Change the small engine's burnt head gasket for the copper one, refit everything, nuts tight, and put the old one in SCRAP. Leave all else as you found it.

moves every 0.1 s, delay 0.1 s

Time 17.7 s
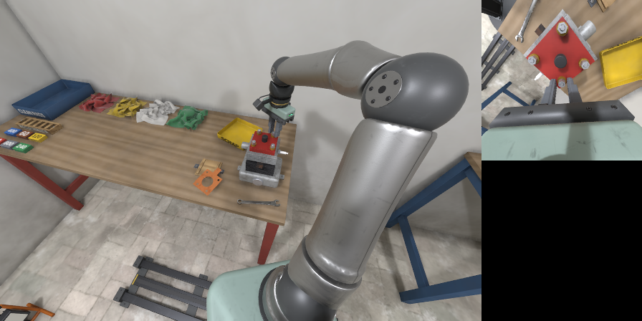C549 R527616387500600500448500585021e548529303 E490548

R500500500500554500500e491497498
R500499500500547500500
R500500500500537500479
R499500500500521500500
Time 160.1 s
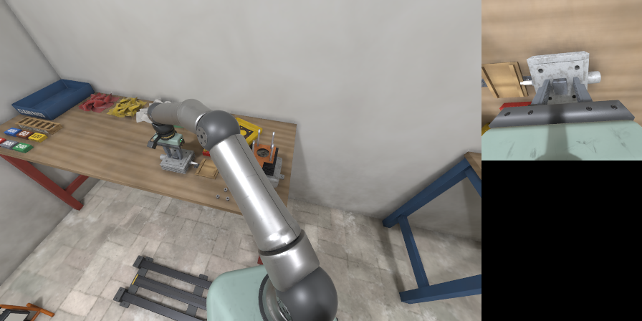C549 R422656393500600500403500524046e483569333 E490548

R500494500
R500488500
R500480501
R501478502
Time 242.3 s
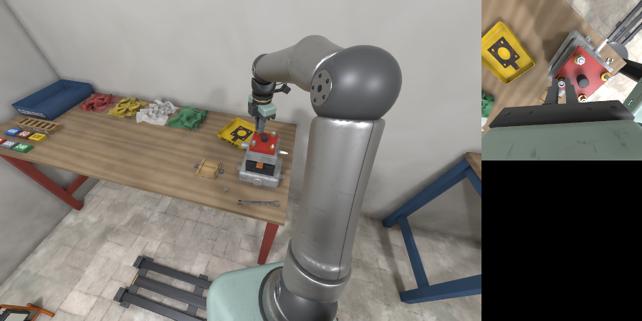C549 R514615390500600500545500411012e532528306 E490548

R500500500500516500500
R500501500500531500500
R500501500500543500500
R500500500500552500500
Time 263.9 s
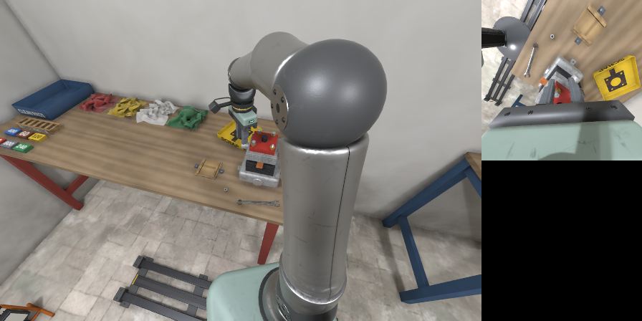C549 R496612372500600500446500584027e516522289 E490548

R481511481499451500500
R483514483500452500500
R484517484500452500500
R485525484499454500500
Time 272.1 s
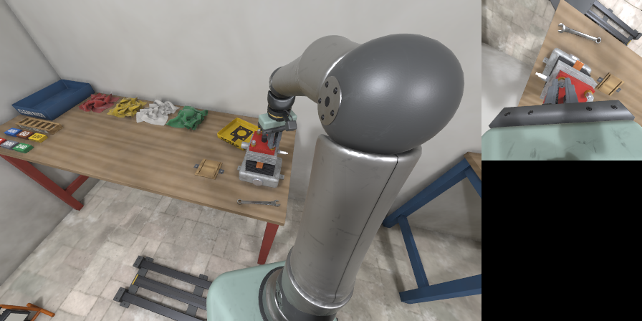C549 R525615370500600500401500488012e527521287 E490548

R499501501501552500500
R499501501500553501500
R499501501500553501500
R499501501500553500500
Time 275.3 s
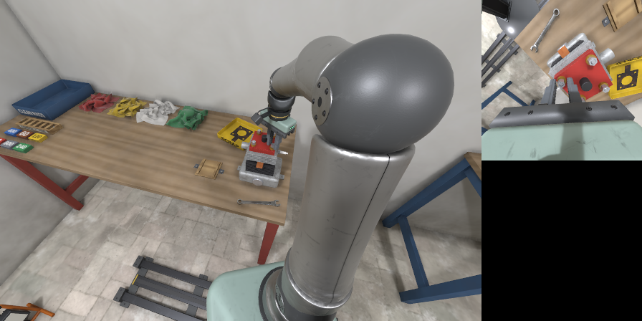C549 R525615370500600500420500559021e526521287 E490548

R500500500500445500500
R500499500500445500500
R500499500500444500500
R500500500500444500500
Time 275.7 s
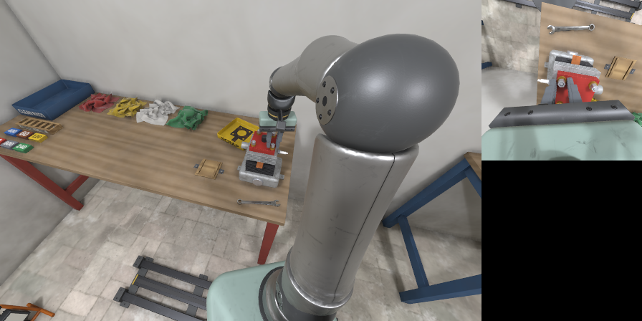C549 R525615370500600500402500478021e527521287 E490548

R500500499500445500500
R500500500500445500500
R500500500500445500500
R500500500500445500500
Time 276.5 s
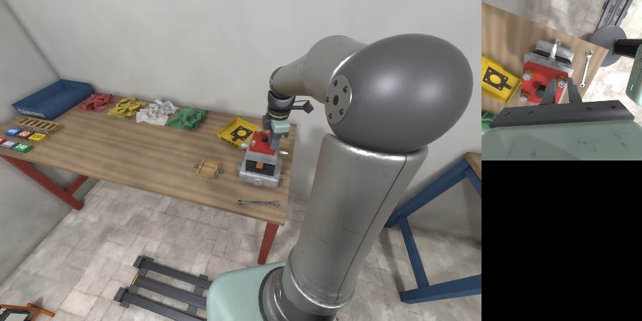C549 R525615370500600500524500403021e529521287 E490548

R500500500500453500500
R500500500500463500479
R500500500500479500500
R500499500500493500500
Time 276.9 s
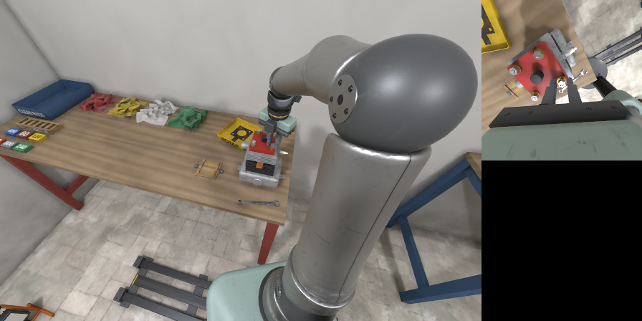C549 R525615370500600500577500437013e530521287 E490548

hold
R500500500500503500500
R500500500500516500500
R500500500500531500500
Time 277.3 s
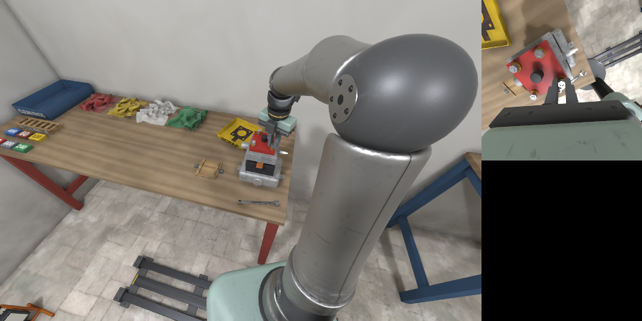C549 R525615370500600500576500435012e530521287 E490548

R500500500500543500500
R500500500500551500500
R500500500500554500500
R500500500500555500500
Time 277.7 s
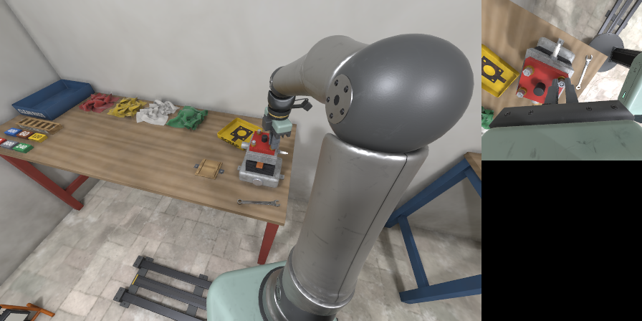C549 R525615370500600500517500401012e529521287 E490548

R500500500500555500500
R500500500500555500500
R500500500500555500500
R500500500500555500500
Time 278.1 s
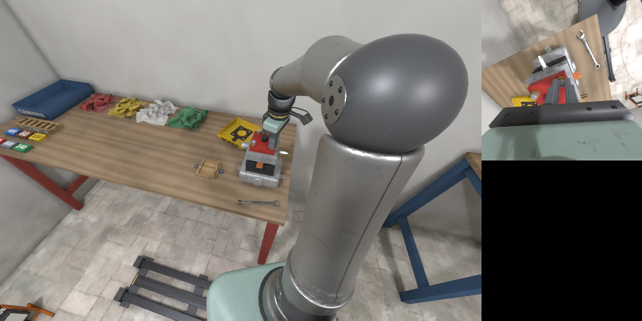C549 R525615370500600500429500429012e528521287 E490548

R500500500500556500500
R500500500500556500500
R500500500500555500500
R500500500500555500500
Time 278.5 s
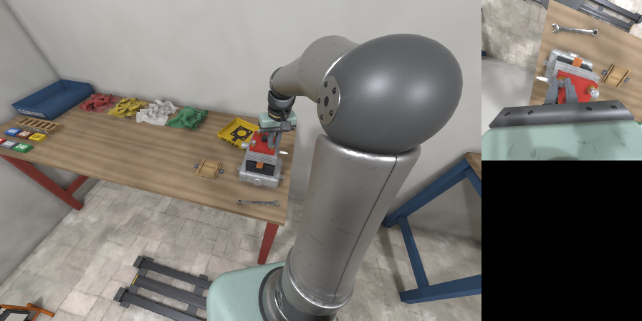C549 R525615370500600500400500497012e527521287 E490548

R500500500500555500500
R500500500500555500500
R500500500500555500500
R500500500500555500500
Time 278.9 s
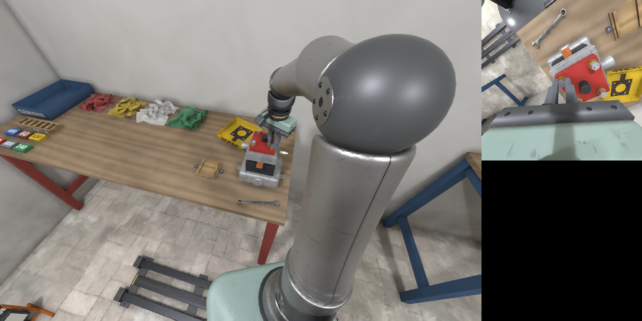C549 R525615370500600500440500580012e525521287 E490548

R500500500500555500500
R500500500500555500500
R500500500500555500500
R500500500500555500500
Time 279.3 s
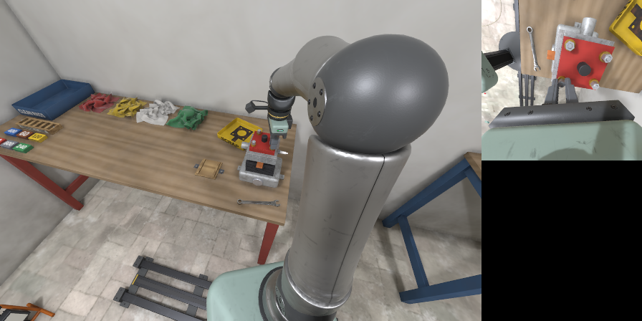C549 R525615370500600500509500600012e525521287 E490548

R500500500500555500500
R500500500500554500500
R500500500500547500500
R500500500500537500510
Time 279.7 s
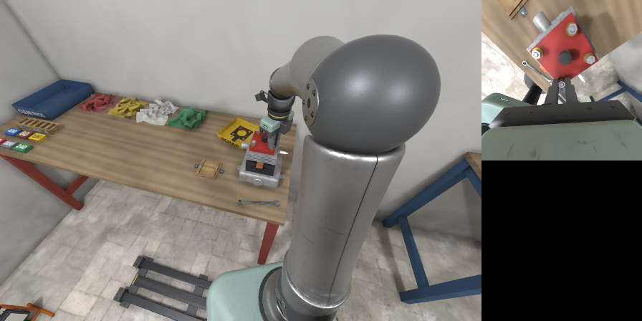C549 R525615370500600500580500561012e523521287 E490548

R500500500500521500509
hold
R500500500500501500500
hold
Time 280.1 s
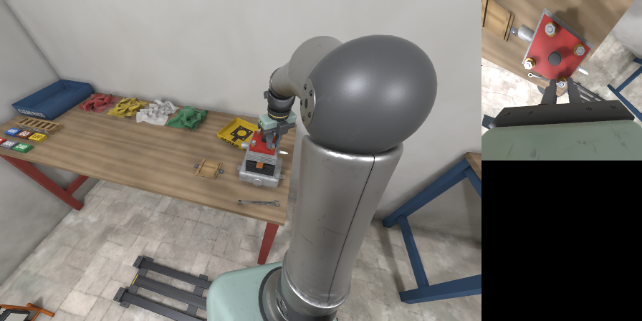C549 R525615370500600500593500537021e523521287 E490548

hold
R500500500500484500500
R500500500500467500500
R500500500500456500500
R500500500500449500500
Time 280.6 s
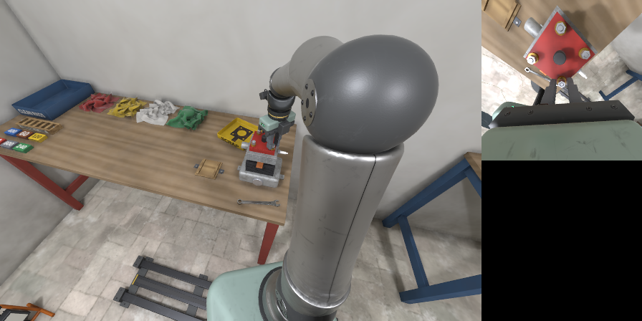C549 R525615370500600500581500559021e523521287 E490548

R500500500500446500500
R500500500500445500500
R500500500500445500500
R500500500500445500500
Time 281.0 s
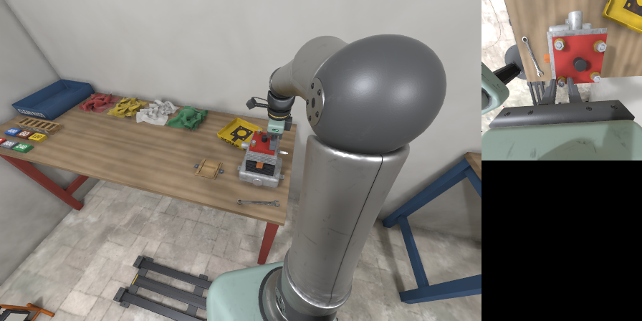C549 R525615370500600500502500600021e525521287 E490548

R500500500500445500500
R500500500500445500500
R500500500499444500500
R500500500499444500500
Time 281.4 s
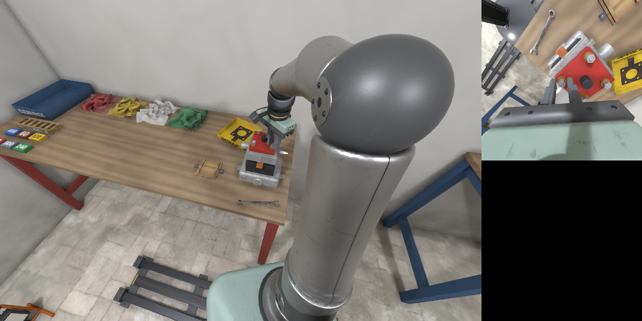C549 R525615370500600500434500575021e526521287 E490548

R500500500500445500500
R500500500500445500500
R500500500500445500500
R500500500500445500500
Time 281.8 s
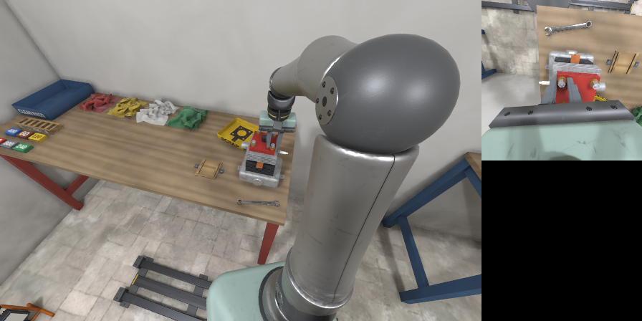C549 R525615370500600500400500499021e527521287 E490548

R500500500500445500500
R500500500500445500500
R500500500500445500500
R500500500500445500500
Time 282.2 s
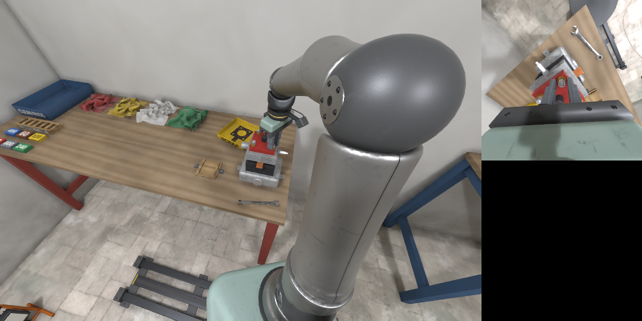C549 R525615370500600500443500418021e528521287 E490548

R500500500500445500500
R500500500500445500500
R500500500500445500500
R500500500500446500500
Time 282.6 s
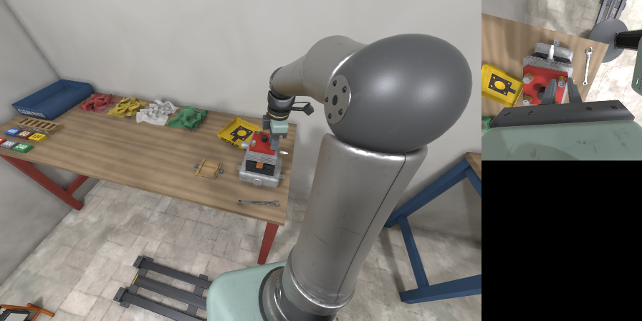C549 R525615370500600500524500403021e529521287 E490548

R500500500500453500500
R500500500500463500479
R500500500500479500500
R500500500500493500500
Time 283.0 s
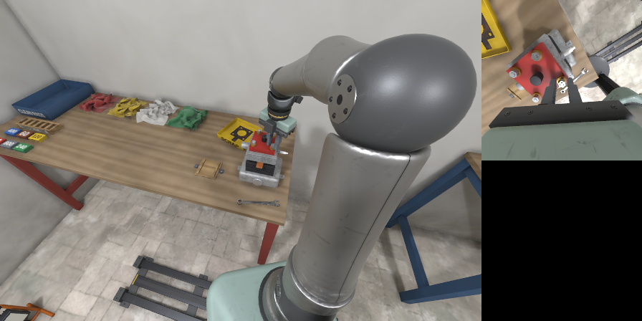C549 R525615370500600500575500434014e530521287 E490548

hold
R500500500501503500500
R500500500500516500500
R500500500500531500500
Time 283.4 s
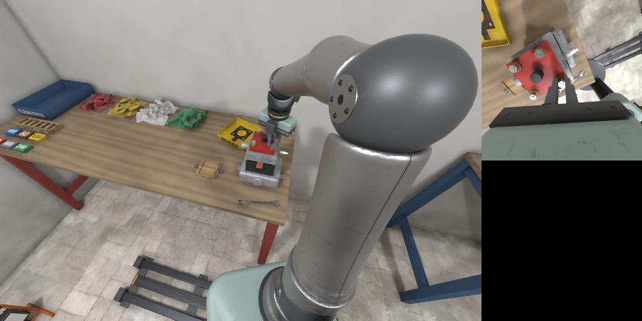C549 R525615370500600500578500438012e530521287 E490548

R500500500500543500500
R500500500500551500500
R500500500500554500500
R500500500500555500500
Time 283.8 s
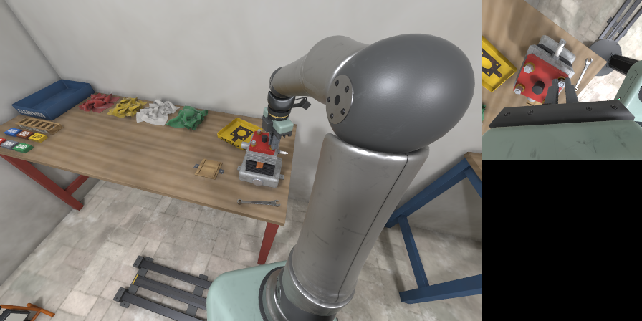C549 R525615370500600500527500404012e529521287 E490548

R500500500500555500500
R500500500500555500500
R500500500500555500500
R500500500500555500500
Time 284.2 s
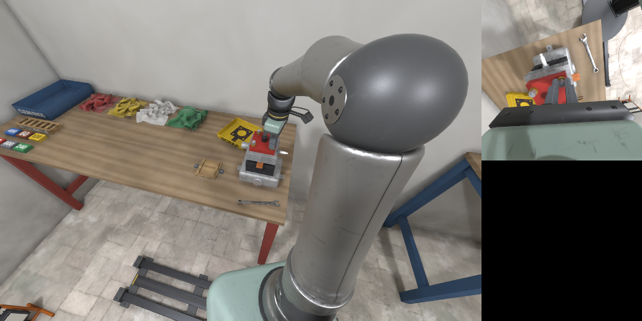C549 R525616370500600500437500422012e528521287 E490548

R500500500500555500500
R500500500500555500500
R500500500500555500500
R500500500500556500500
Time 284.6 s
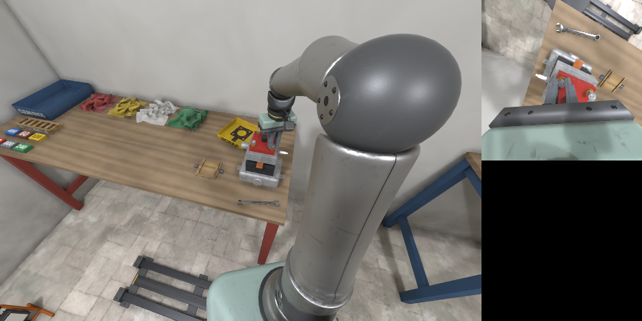C549 R525616370500600500401500485012e527521287 E490548

R500500500500555500500
R500500500500555500500
R500500500500555500500
R500500500500555500500
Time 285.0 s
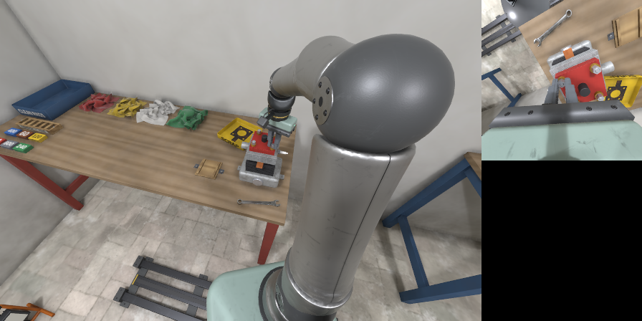C549 R525616370500600500424500565012e526521287 E490548

R500500500500555500500
R500500500500555500500
R500500500500555500500
R500500500500555500500
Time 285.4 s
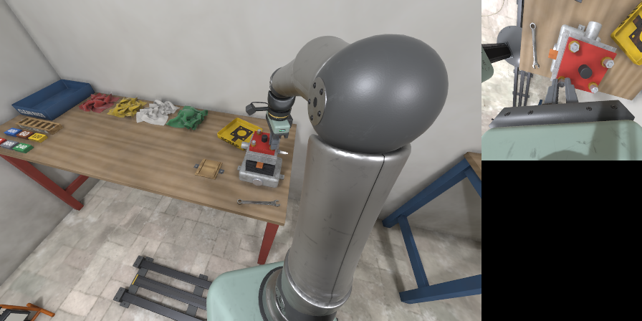C549 R525616370500600500498500600012e524521287 E490548

R500500500500555500500
R500500500500554500500
R500500500500547500500
R500500500500537500510
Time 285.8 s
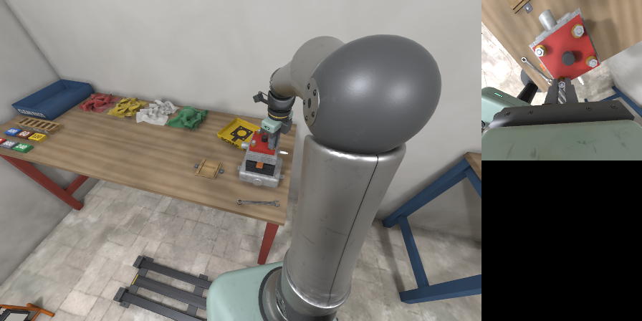C549 R525616370500600500579500561012e523521287 E490548

R500500500500521500509
R500500500500507500500
hold
hold
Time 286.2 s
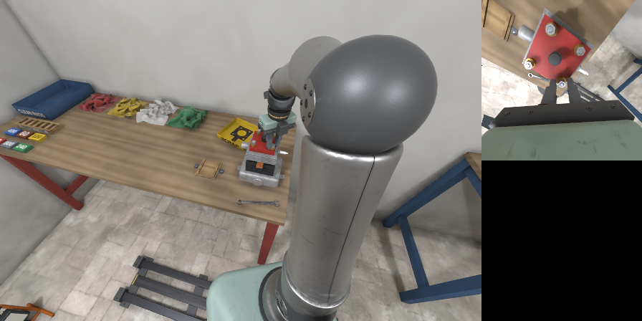C549 R525616370500600500593500538021e523521287 E490548

hold
R500500500500484500500
R500500500500467500500
R500500500500456500500
R500500500500448500500
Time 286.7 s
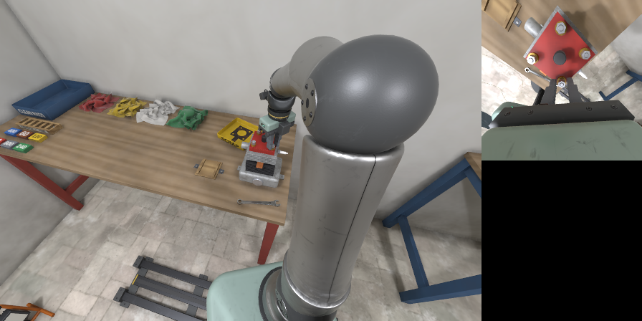C549 R525616370500600500575500566021e523521287 E490548

R500500500500445500500
R500500500500445500500
R500500500500444500500
R500500500500444500500
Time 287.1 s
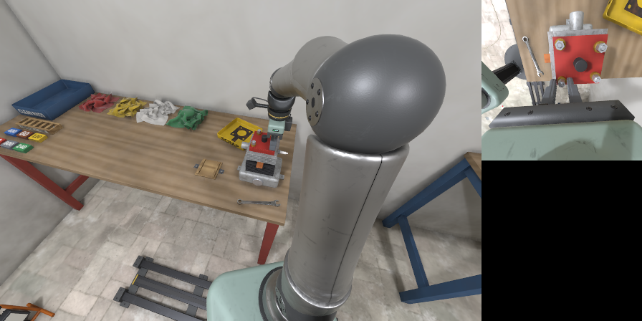C549 R525616370500600500501500600021e525521287 E490548

R500500500500444500500
R500500500500444500500
R500500500500444500500
R500500500500445500500
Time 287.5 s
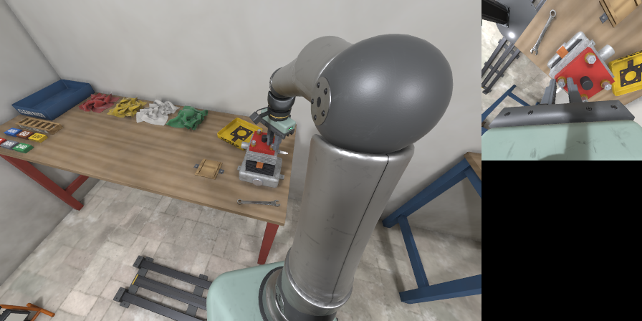C549 R525616370500600500424500565021e526521287 E490548

R500500500500445500500
R500500500500445500500
R500500500500452500500
R500500500500463500479
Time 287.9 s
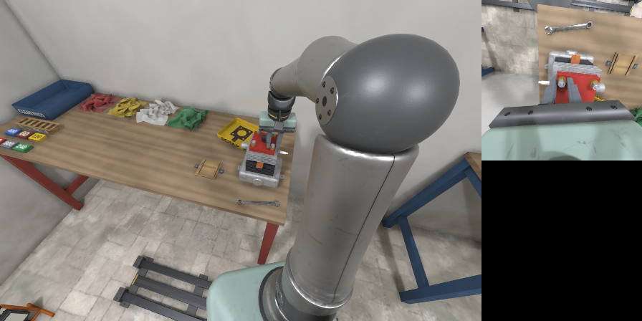C549 R525616370500600500401500488021e527521287 E490548

R500500500500479500500
hold
hold
R500500500500503500500
